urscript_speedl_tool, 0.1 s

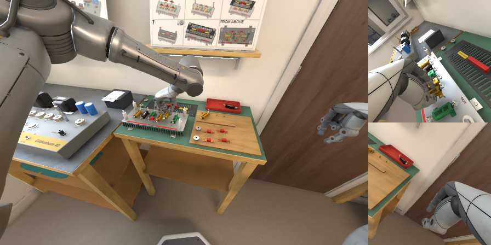R 444 283 266, -1 100 0, 23 0 97, 8, tips 16 33 134, 16 68 136, 7 47 80, -11 43 71. L -82 343 473, 0 100 0, 97 0 -23, 11, tips 16 -36 134, 25 -64 135, 7 -64 135, -11 -47 60. Base. Head -5 41. Camera 421, 0 65 76, 100 0 0

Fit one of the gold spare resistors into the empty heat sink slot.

speedl(in_tool([0.000, 0.000, 0.000, 0.00, 0.00, 0.00]), a=5) # right
rq_move(235) # right
set_thumb([0.000, 0.000, 0.000]) # right
set_index([0.000, 0.000, 0.000]) # right
set_middle([0.000, 0.000, 0.000]) # right
set_ring([0.000, 0.000, 0.000]) # right
speedl(in_tool([0.008, 0.004, 0.053, 0.00, 0.00, 0.00]), a=5) # left
rq_move(255) # left
set_thumb([0.000, 0.000, 0.000]) # left
set_index([0.000, 0.000, 0.000]) # left
set_middle([0.000, 0.000, 0.000]) # left
set_ring([0.000, 0.000, 0.000]) # left
set_base([0.000, 0.000, 0.00])
set_head([0.00, 0.00])
